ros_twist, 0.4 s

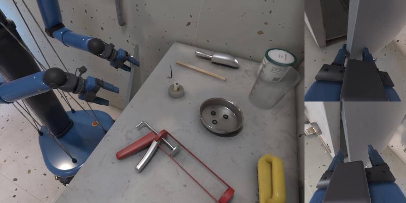R 448 24 885, 59 49 -64, -49 -41 -77, 76. L 406 288 842, 56 47 -68, -63 -28 -72, 51. Camera 841 -367 1460, -29 58 -76, 90 44 -1

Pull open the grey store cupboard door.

right_twist: {linear: {x: 0.000, y: 0.000, z: 0.000}, angular: {x: 0.00, y: 0.00, z: 0.00}}
right_gripper: {position: 0.076}
left_twist: {linear: {x: -0.146, y: -0.078, z: 0.001}, angular: {x: 0.01, y: -0.01, z: 0.40}}
left_gripper: {position: 0.048}
